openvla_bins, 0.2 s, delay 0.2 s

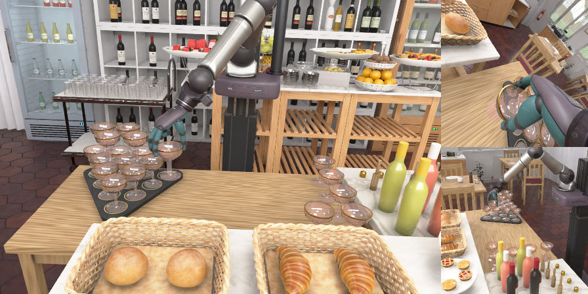R -161 6 1025, -4 92 39, -88 16 -45, 77, tips 15 0 125, 24 94 126, 6 91 126, -10 42 56, -22 41 51. Base. Camera 639, 4 -92 -39

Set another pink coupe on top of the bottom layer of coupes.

92 118 128 128 136 131 166 128 128 128 128 128 128 128 128 128 128 128 128 128 128 128 128 128 128
